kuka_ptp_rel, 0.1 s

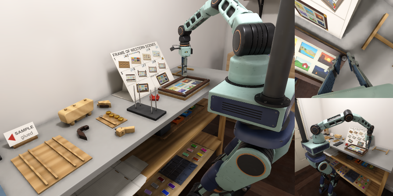R joints 53 65 31 63 -32 60 -66, 540 -389 56, 0 0 -100, 71 -71 0, 26. Torso joints 383. Base. Camera -167 747 477, 63 -66 -41, -74 -66 -6

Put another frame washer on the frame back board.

GRIP(29.3)
